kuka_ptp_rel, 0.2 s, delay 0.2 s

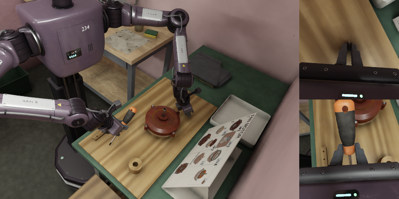R joints 103 45 -124 116 -25 13 72, 420 -8 158, -1 67 -75, 100 0 -1, 26. L joints 91 47 -125 90 -62 -23 14, 518 373 29, 20 36 -91, 87 -49 0, 9. Torso joints 810. Base. Camera 865 -371 924, -45 53 -72, 70 71 8

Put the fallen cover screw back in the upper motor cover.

R: PTP_REL {A1 -0.02, A2 -0.04, A3 0.01, A4 -0.09, A5 0.00, A6 0.06, A7 0.00}
R: GRIP(0.0)
L: PTP_REL {A1 1.71, A2 2.91, A3 3.09, A4 -1.21, A5 -1.67, A6 9.39, A7 -3.12}
L: GRIP(0.3)
